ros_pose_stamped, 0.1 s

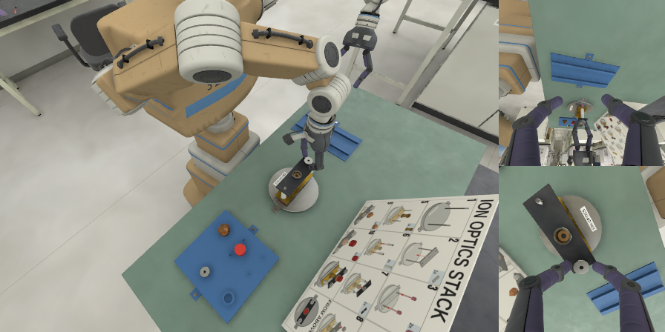R 427 -68 113, 0 0 -100, -76 65 0, 31, tips 0 -23 146, 0 24 147. L 388 232 170, 7 -50 -86, 99 15 0, 60, tips 0 39 146, 0 -38 146. Base. Camera 519 -442 663, -34 41 -85, 81 58 -5
right_pose: {position: {x: 0.4267, y: -0.0680, z: 0.1131}, orientation: {x: -0.421, y: 0.907, z: -0.001, w: 0.000}}
right_gripper: {position: 0.0309}
right_thumb: {thumb_x: 0.0000, thumb_y: -0.0234, thumb_z: 0.1456}
right_index: {index_x: 0.0000, index_y: 0.0241, index_z: 0.1468}
left_pose: {position: {x: 0.3876, y: 0.2322, z: 0.1704}, orientation: {x: 0.629, y: 0.733, z: -0.171, w: 0.196}}
left_gripper: {position: 0.0600}
left_thumb: {thumb_x: 0.0000, thumb_y: 0.0389, thumb_z: 0.1464}
left_index: {index_x: 0.0000, index_y: -0.0377, index_z: 0.1461}
base: {forward: 0.0000, left: 0.0000, turn_left: 0.000}

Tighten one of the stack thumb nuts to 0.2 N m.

right_pose: {position: {x: 0.4259, y: -0.0677, z: 0.1129}, orientation: {x: -0.645, y: 0.764, z: -0.001, w: 0.000}}
right_gripper: {position: 0.0315}
right_thumb: {thumb_x: 0.0000, thumb_y: -0.0244, thumb_z: 0.1456}
right_index: {index_x: 0.0000, index_y: 0.0239, index_z: 0.1469}
left_pose: {position: {x: 0.3875, y: 0.2322, z: 0.1707}, orientation: {x: 0.629, y: 0.733, z: -0.170, w: 0.196}}
left_gripper: {position: 0.0603}
left_thumb: {thumb_x: 0.0000, thumb_y: 0.0386, thumb_z: 0.1460}
left_index: {index_x: 0.0000, index_y: -0.0373, index_z: 0.1462}
base: {forward: 0.0000, left: 0.0002, turn_left: 0.000}
